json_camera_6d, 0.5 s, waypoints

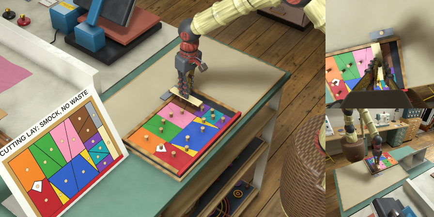R 90 -68 1871, -1 72 70, 76 -45 47, 12. Base. Camera 1354, -1 -72 -69
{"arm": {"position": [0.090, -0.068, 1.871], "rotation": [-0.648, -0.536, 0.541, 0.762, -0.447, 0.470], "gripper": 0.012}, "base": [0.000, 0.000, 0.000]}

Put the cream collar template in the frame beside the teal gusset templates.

{"arm": {"position": [0.202, -0.056, 1.864], "rotation": [-0.648, -0.530, 0.547, 0.761, -0.450, 0.466], "gripper": 0.000}, "base": [0.000, 0.000, 0.000]}
